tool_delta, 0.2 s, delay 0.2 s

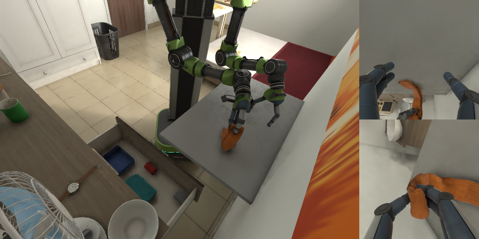R 255 529 449, -22 68 -70, 0 72 69, 0, tips 0 -13 145, 12 2 147, -12 4 146. L 425 586 592, -38 87 -33, 65 -1 -76, 100, tips 0 59 145, 12 -58 147, -12 -58 147. Base. Camera 1487, 5 73 68, 100 -7 0

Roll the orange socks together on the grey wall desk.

R498505536513489501501t500522488i500482490m500483491 L500500500t500500500i500500500m500500500 B500500500
